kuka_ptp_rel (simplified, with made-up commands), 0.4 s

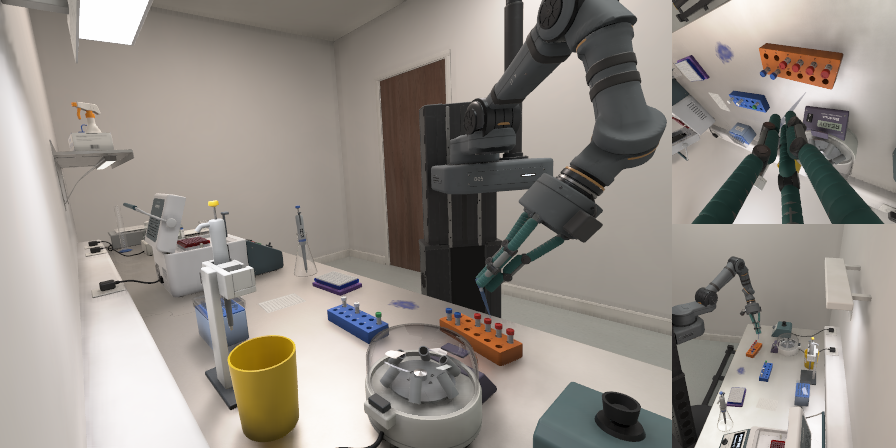R joints 5 -13 54 109 -64 57 55, 505 -144 142, -21 -60 -78, 25 73 -63, 10. Torso joints 865. Base. Camera 1089 -376 364, -98 -4 -17, -3 100 -8

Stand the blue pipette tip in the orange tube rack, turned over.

PTP_REL {A1 0.02, A2 -0.31, A3 3.00, A4 -1.14, A5 -0.93, A6 -0.71, A7 2.47}
GRIP(0.0)
